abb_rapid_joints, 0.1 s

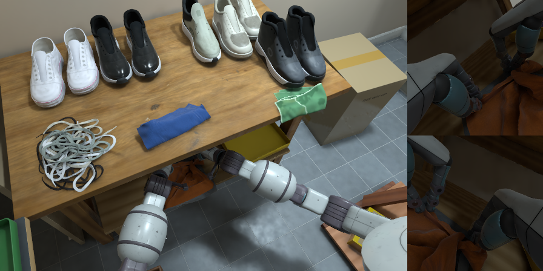R joints 76 10 -43 84 -1 -43 42, 939 96 383, 37 24 -89, 89 16 42, 0, tips 19 52 153, 30 62 155, 6 60 154. L joints 85 47 -54 92 36 -33 26, 922 223 398, 29 -11 -95, -88 35 -32, 0, tips 22 -47 154, 30 -64 155, 6 -61 153. Torso joints 90. Base. Camera 342 345 1495, 50 -25 -83, -43 -90 1
T_ROB_R: MoveAbsJ [75.9,10.2,-42.5,84.1,-1.5,-43.1,42.4], vmax, fine, tool0;
T_ROB_R: g_MoveTo 0.0;
T_ROB_R: Set_thumb [19.4,52.4,152.6];
T_ROB_R: Set_index [29.7,62.5,154.8];
T_ROB_R: Set_middle [5.6,60.4,153.9];
T_ROB_L: MoveAbsJ [84.6,46.7,-53.8,92.1,36.1,-33.1,25.8], vmax, fine, tool0;
T_ROB_L: g_MoveTo 0.0;
T_ROB_L: Set_thumb [21.6,-46.6,153.5];
T_ROB_L: Set_index [30.5,-63.8,155.3];
T_ROB_L: Set_middle [6.5,-60.8,153.2];
Set_torso [89.8];
Set_base [0.0,0.0,0.0];

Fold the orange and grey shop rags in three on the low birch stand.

T_ROB_R: MoveAbsJ [75.8,10.1,-42.5,83.8,-1.5,-42.9,42.5], vmax, fine, tool0;
T_ROB_R: Set_thumb [22.7,68.0,146.7];
T_ROB_R: Set_index [28.8,49.6,150.2];
T_ROB_R: Set_middle [6.4,56.8,152.3];
T_ROB_L: MoveAbsJ [83.5,46.6,-52.7,92.2,34.4,-32.7,27.2], vmax, fine, tool0;
T_ROB_L: Set_thumb [24.6,-74.9,142.1];
T_ROB_L: Set_index [28.5,-43.2,146.4];
T_ROB_L: Set_middle [6.8,-54.2,149.8];
